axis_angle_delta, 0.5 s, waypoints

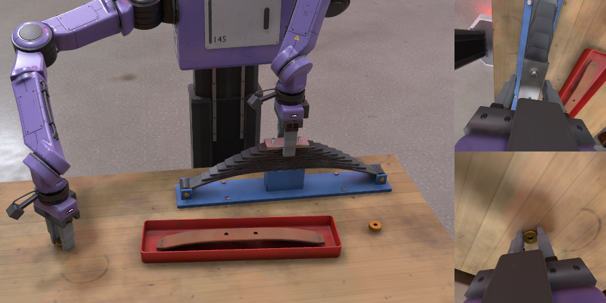R 483 -484 16, -1 1 -100, 74 68 0, 29. L 372 60 139, 0 0 -100, 100 -5 0, 54. Base. Camera 1517 -308 894, -82 16 -55, 19 98 0

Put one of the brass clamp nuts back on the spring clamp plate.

right position: -0.4 1.7 4.0; rotation: 0.00 0.00 1.00 5.3; gripper: 0.0
left position: 0.1 0.1 4.3; rotation: 0.32 0.95 0.00 0.1
base: 0.0 0.0 0.0
